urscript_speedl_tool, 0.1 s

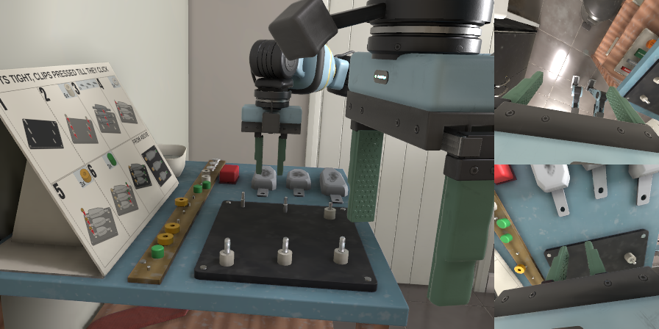R 51 225 834, 0 100 -1, 100 -1 -9, 30. L 106 121 277, 0 100 0, -16 0 99, 110. Base. Camera 303, 1 25 97, 100 -3 0

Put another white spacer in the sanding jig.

speedl(in_tool([0.132, -0.190, 0.000, 0.00, 0.00, 0.00]), a=5) # right
rq_move(186) # right
speedl(in_tool([0.000, 0.000, 0.000, 0.00, 0.00, 0.00]), a=5) # left
rq_move(0) # left
set_base([0.000, 0.000, 0.00])
